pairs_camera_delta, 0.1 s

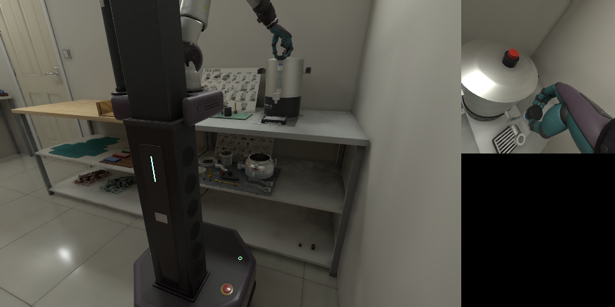R 245 -477 1046, 1 93 37, 99 -7 14, 27, tips 15 25 124, 24 68 125, 6 68 125, -10 43 56, -22 42 51. Base. Camera 1044, -2 -93 -37

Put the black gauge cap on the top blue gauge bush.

position x=+3 y=+6 z=+1 rotation rx=+0.1 ry=+0.3 rz=-0.2 grip=-15 thumb thumb_x=+1 thumb_y=+10 thumb_z=-2 index index_x=-1 index_y=-5 index_z=-1 middle middle_x=+0 middle_y=-6 middle_z=-2 ring ring_x=+0 ring_y=-1 ring_z=+0 little little_x=+1 little_y=+0 little_z=+0 | base forward=+0 left=+0 turn_left=+0.0
